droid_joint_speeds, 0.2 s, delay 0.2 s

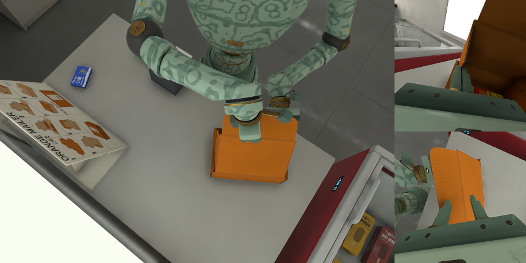R joints 91 3 -75 70 122 -105 0, 502 82 248, -4 30 -95, 99 17 1, 45. L joints 2 24 -37 114 -49 -63 103, 481 205 107, 98 19 -6, 19 -98 7, 1. Torso joints 356. Base. Camera 771 -34 970, -31 -5 -95, -18 98 1

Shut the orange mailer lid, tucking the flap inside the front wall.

[-0.17, -0.17, -0.02, -0.44, -0.05, 0.01, -0.28, 0.39, 0.00, 0.00, 0.00, 0.00, 0.00, 0.00, 0.00, 1.00, 0.000, 0.000, 0.000, 0.00]
